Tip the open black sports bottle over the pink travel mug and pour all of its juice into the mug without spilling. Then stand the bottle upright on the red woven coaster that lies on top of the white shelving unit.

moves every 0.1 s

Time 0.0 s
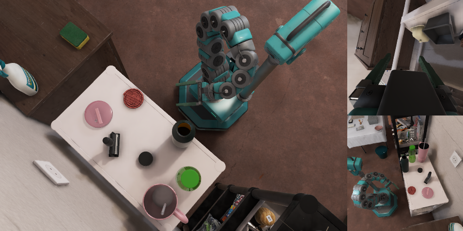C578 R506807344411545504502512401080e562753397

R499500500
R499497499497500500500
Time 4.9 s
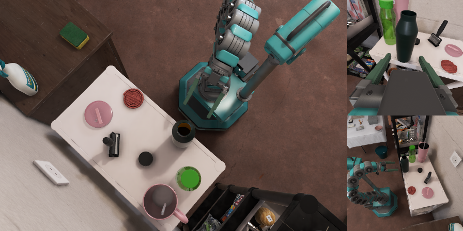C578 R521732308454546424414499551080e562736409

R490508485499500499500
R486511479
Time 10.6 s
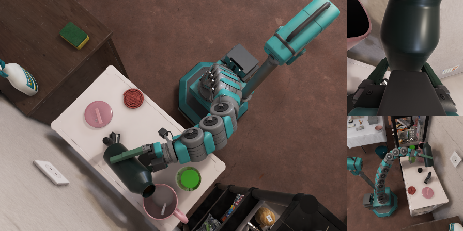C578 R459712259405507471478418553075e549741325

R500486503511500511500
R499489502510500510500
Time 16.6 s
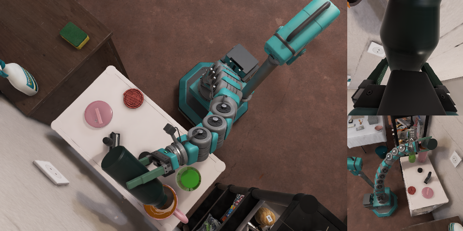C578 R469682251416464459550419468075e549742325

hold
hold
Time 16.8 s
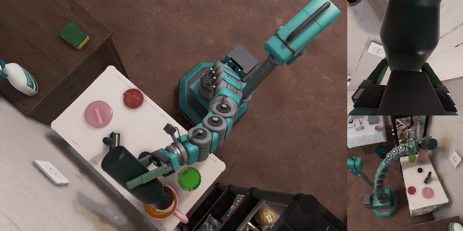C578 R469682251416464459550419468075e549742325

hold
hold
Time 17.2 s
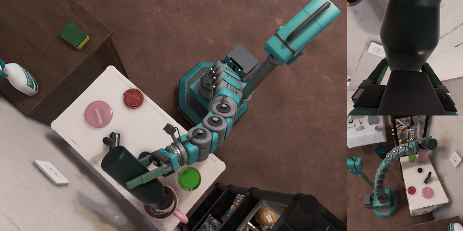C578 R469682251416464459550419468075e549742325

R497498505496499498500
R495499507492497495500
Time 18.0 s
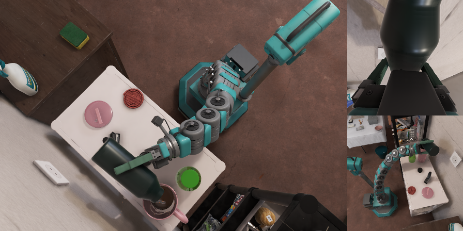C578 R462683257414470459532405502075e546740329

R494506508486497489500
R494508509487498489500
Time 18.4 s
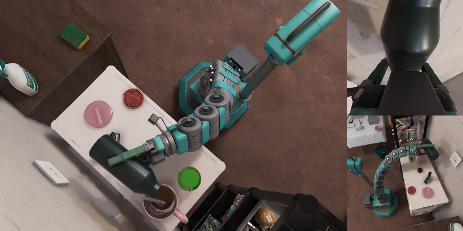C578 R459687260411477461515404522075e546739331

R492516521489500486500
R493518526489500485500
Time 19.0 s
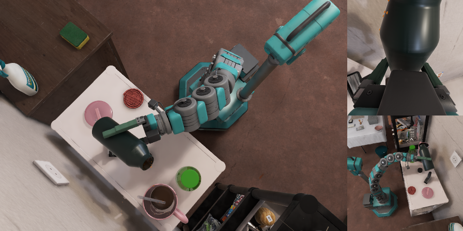C578 R455701278407497464484413547075e549735347

R498523537489501486500
R499523537489500485500
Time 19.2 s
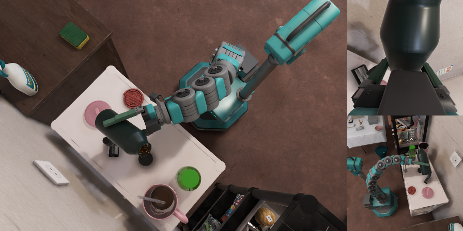C578 R455706286407504465476420555075e550734355

R499524536489500485500
R501523536489500485500
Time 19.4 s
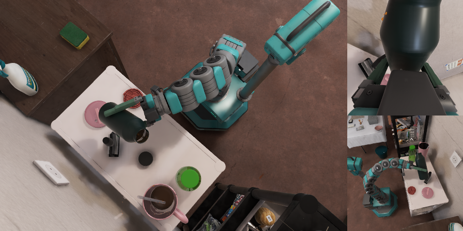C578 R455712294408511464467428562075e551733364

R501525534490500485500
R501522532489501485500
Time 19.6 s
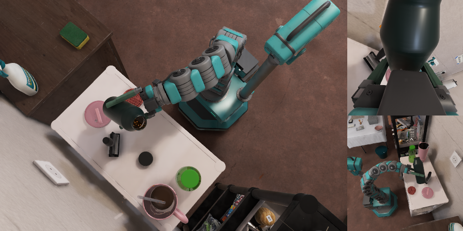C578 R455718302409518462460438567075e551733372

R502522530489501485500
R502523527490501485500
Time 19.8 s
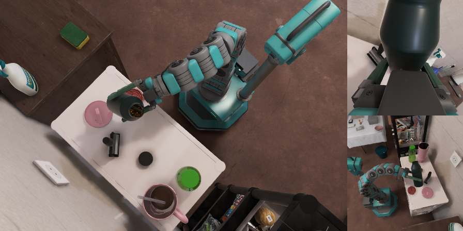C578 R455723308411525461454449572075e550733379

R502521526490501486500
R502520521489500486500
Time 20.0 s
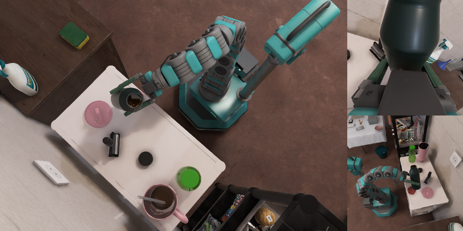C578 R456727314414531459449460576075e550734385

R502519518489500485500
R503517516489501485500
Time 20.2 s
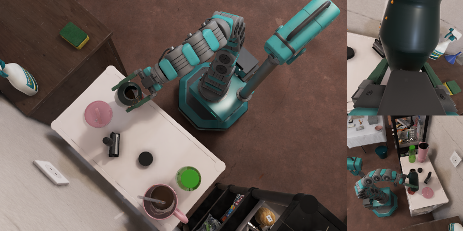C578 R457732318418536456445473579075e548735391

R503517514490501486500
R502516511491501488500
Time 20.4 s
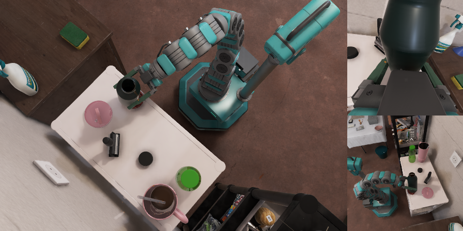C578 R458736321422541453444486581075e547735395

R501516507492500489500
R501515505495500492500
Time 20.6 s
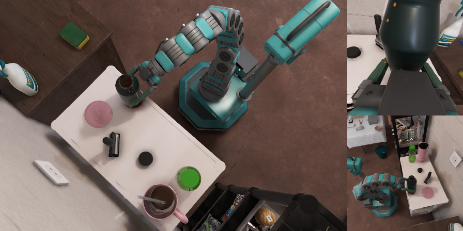C578 R458740323425544450443496582075e545737398

R500513503497500496500
R500509501
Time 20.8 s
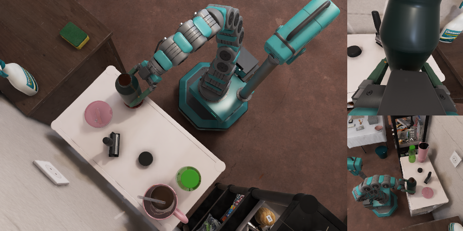C578 R458743324427546449443500582075e545738400

R501505501500500499500
hold
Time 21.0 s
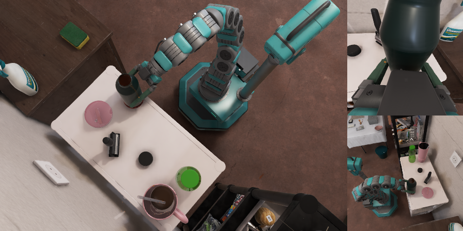C578 R458744324427546449443500582075e545738401

R500500500
hold
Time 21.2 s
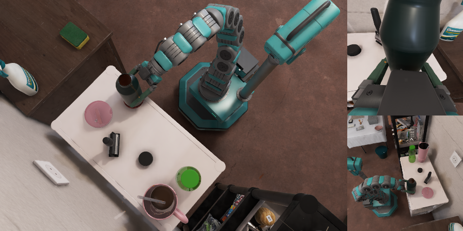C578 R458744324427546449443500582075e545738401

hold
hold
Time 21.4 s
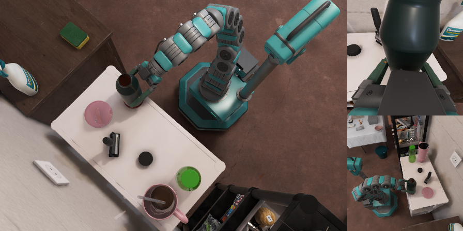C578 R458744324427546449443500582075e545738401

hold
R499500500
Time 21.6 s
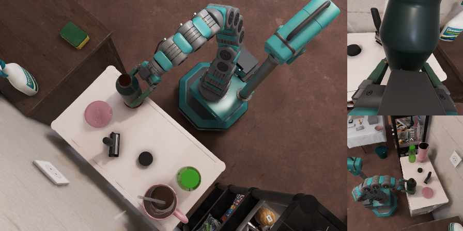C578 R458744324427546449443500582075e545738401

R499501499
hold
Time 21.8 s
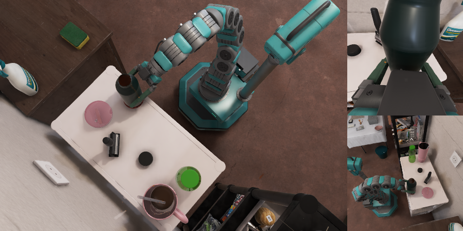C578 R458744324427546449443500582075e545738401

hold
R499501500500500500510
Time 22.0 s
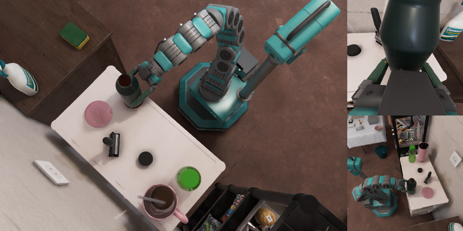C578 R458744323427546449443500582075e545738401

hold
hold
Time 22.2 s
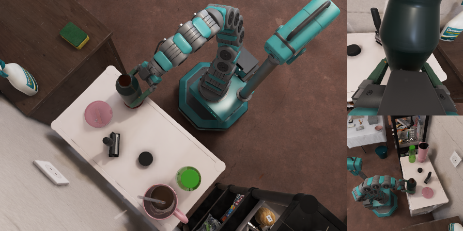C578 R458744323427546449443500582075e545738401

hold
hold
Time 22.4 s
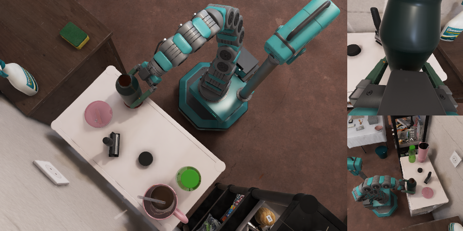C578 R458744323427546449443500582080e545738401

R500499500
R501498501
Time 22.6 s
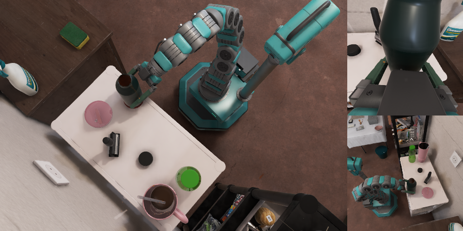C578 R458744323427546449443500582080e545738401

R504498503e500501505
R509495506
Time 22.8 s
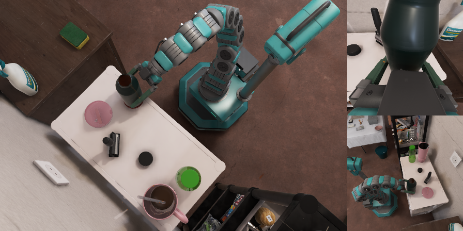C578 R459744324427546449443500582080e545738402

R515489511
R522485516
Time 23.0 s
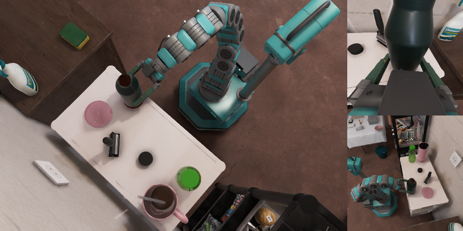C578 R462741326427546449443500582080e547738404

R528483519
R530482520
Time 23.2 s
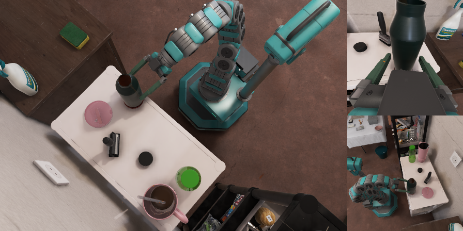C578 R469738331427546449443500582080e552737407

R528481520
R523485517
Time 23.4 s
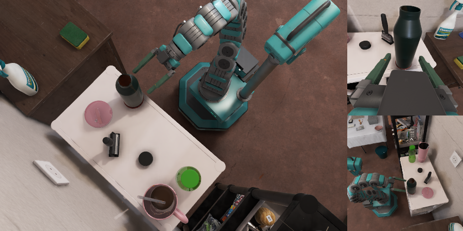C578 R475734335427546449443500582080e556737410

R516488511
R508494506
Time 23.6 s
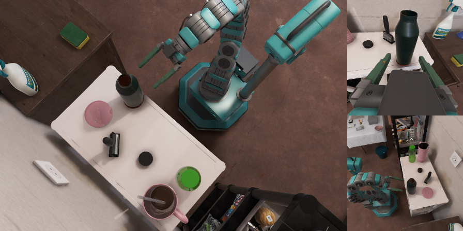C578 R479731338427546449443500582080e559736411

hold
hold
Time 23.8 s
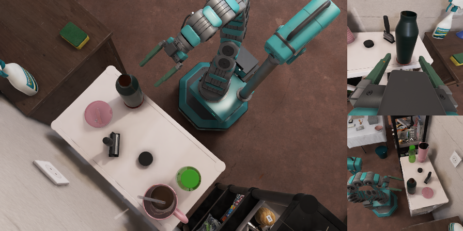C578 R480730339427546449443500582080e559736412

hold
hold
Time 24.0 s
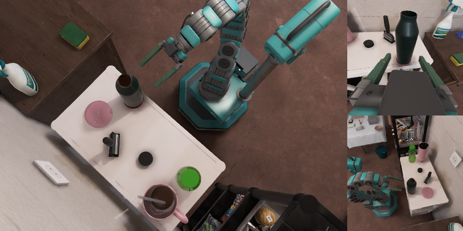C578 R480730339427546449443500582080e559736411

hold
hold
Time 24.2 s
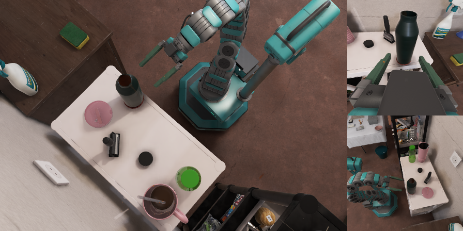C578 R480730339427546449443500582080e559736411

hold
R499500499
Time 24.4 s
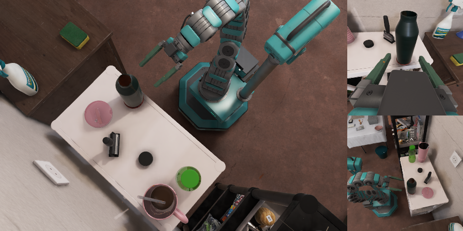C578 R480730339427546449443500582080e559736411

hold
hold
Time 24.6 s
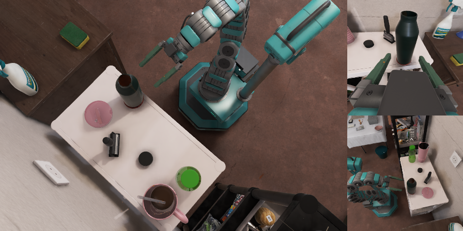C578 R480730338427546449443500582080e559736411

hold
hold
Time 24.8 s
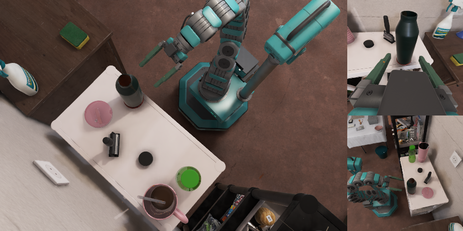C578 R480730338427546449443500582080e559736411

hold
hold
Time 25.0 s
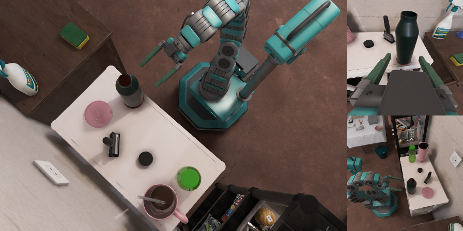C578 R480730338427546449443500582080e559736411

hold
hold
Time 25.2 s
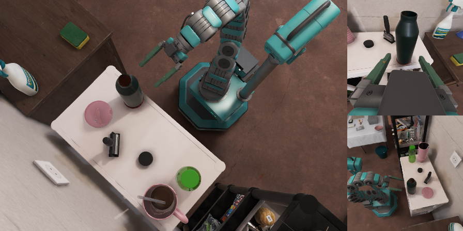C578 R480730338427546449443500582080e559736411

hold
hold
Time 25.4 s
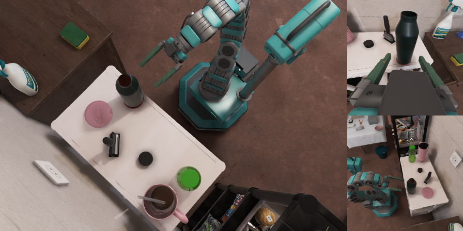C578 R480730338427546449443500582080e559736411

hold
hold
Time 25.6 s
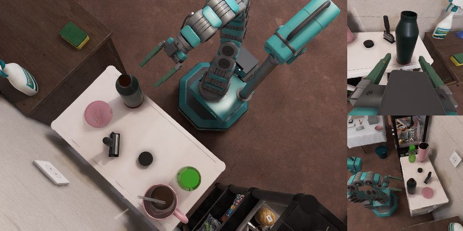C578 R480730338427546449443500582080e559736411

hold
hold
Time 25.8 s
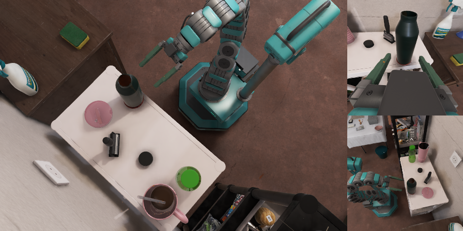C578 R480730338427546449443500582080e559736411

done
